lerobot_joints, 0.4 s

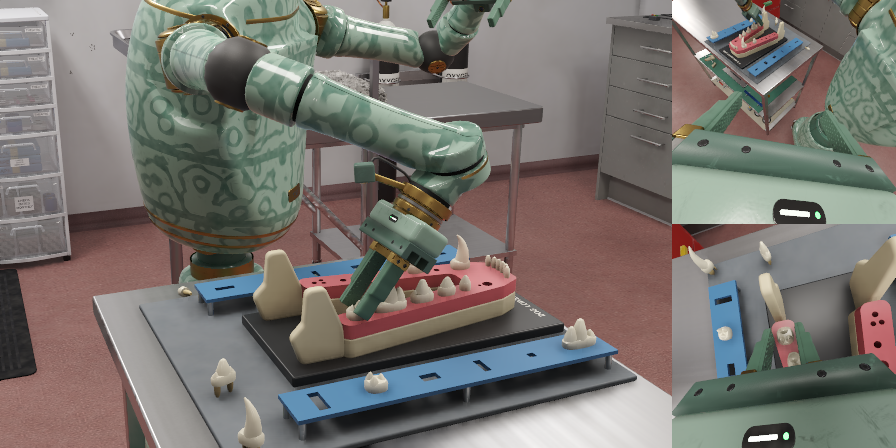R joints 112 57 -124 66 -141 126 99, 454 -586 85, -44 -42 -79, -67 74 -2, 30. L joints 77 38 -27 102 -99 118 -77, 434 133 342, -18 -82 -54, -96 26 -8, 110. Torso joints 289. Base. Camera 736 -1560 531, -29 90 -32, 95 31 1
{"right_j1.pos": 111.9, "right_j2.pos": 57.1, "right_j3.pos": -124.1, "right_j4.pos": 65.9, "right_j5.pos": -141.5, "right_j6.pos": 126.4, "right_j7.pos": 99.4, "right_grip.pos": 27, "left_j1.pos": 77.3, "left_j2.pos": 38.3, "left_j3.pos": -26.6, "left_j4.pos": 102.2, "left_j5.pos": -99.1, "left_j6.pos": 118.3, "left_j7.pos": -76.9, "left_grip.pos": 100, "t1.pos": 289.3, "forward.pos": 0.0, "left.pos": 0.0, "turn_left.pos": 0.0}

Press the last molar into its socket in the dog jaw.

{"right_j1.pos": 120.8, "right_j2.pos": 57.3, "right_j3.pos": -128.7, "right_j4.pos": 67.5, "right_j5.pos": -143.9, "right_j6.pos": 133.1, "right_j7.pos": 93.2, "right_grip.pos": 27, "left_j1.pos": 77.3, "left_j2.pos": 38.3, "left_j3.pos": -26.6, "left_j4.pos": 102.2, "left_j5.pos": -99.1, "left_j6.pos": 118.3, "left_j7.pos": -76.9, "left_grip.pos": 100, "t1.pos": 289.4, "forward.pos": 0.0, "left.pos": 0.0, "turn_left.pos": 0.0}
